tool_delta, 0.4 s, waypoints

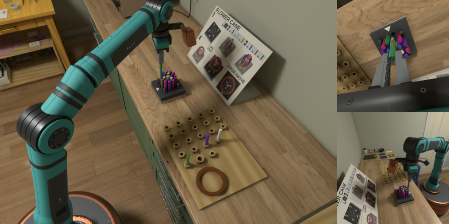R -34 659 842, 0 100 0, -24 0 97, 11. Camera 861, 0 77 64, 100 0 0

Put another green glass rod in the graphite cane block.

R501502530500500500489
